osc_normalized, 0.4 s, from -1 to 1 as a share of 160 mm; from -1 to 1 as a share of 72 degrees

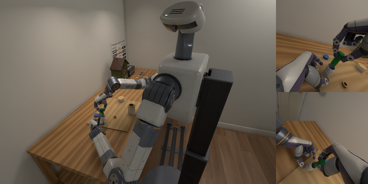R 535 86 134, 0 0 -100, 82 57 0, 11, tips 15 35 124, 24 58 125, 5 64 125, -10 43 55, -22 41 50. L 532 113 52, 15 -85 -50, -98 -17 0, 29, tips 15 -16 124, 15 -77 126, 7 -43 74, -10 -40 66, -22 -39 59. Base. Camera -70 616 711, 43 -75 -50, -87 -49 -1

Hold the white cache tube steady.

[-0.017, 0.009, -0.025, -0.009, 0.013, 0.000, 0.99, 0.002, 0.013, -0.007, 0.000, 0.000, 0.000, 0.000, -0.013, -0.008, 0.000, 0.000, 0.000, 0.000, 0.000, 0.000, 0.015, -0.104, -0.074, -0.001, 0.007, 0.000, 0.39, 0.000, 0.000, 0.000, 0.000, 0.000, 0.000, 0.000, 0.000, 0.000, 0.000, 0.000, 0.000, 0.000, 0.000, 0.000, 0.000, 0.000, 0.000]
